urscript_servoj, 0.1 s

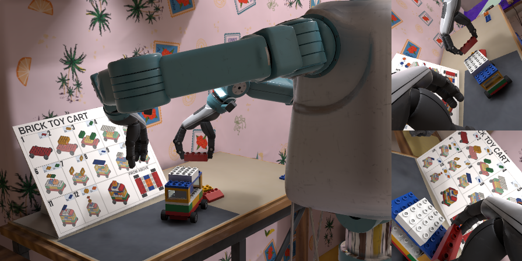R joints 57 12 -67 95 31 -75 39, 483 42 163, -1 0 -100, 84 54 -1, 57, tips 15 11 125, 24 83 125, 6 83 125. L joints 76 68 -82 103 100 -50 -33, 460 280 208, 0 1 -100, -50 86 0, 42, tips 15 -18 124, 24 -76 126, 6 -75 126. Torso joints 384. Base. Camera -529 1146 585, 66 -72 -23, -74 -67 -2
servoj([0.9926, 0.2104, -1.1774, 1.6523, 0.5475, -1.3043, 0.6760]) # right
rq_move(103) # right
set_thumb([0.015, 0.011, 0.125]) # right
set_index([0.024, 0.083, 0.125]) # right
set_middle([0.006, 0.083, 0.125]) # right
servoj([1.3241, 1.1943, -1.4355, 1.7989, 1.7534, -0.8715, -0.5804]) # left
rq_move(143) # left
set_thumb([0.015, -0.018, 0.124]) # left
set_index([0.024, -0.076, 0.126]) # left
set_middle([0.006, -0.075, 0.126]) # left
set_torso([0.384])
set_base([0.000, 0.000, 0.0000])

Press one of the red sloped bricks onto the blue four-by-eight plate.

servoj([0.9920, 0.1228, -1.1810, 1.5707, 0.4610, -1.3469, 0.7817]) # right
rq_move(143) # right
set_thumb([0.018, 0.051, 0.114]) # right
set_index([0.023, 0.062, 0.122]) # right
set_middle([0.006, 0.064, 0.120]) # right
servoj([1.3238, 1.1945, -1.4355, 1.7998, 1.7534, -0.8706, -0.5799]) # left
rq_move(142) # left
set_middle([0.006, -0.076, 0.126]) # left
set_base([0.000, 0.000, 0.0001])
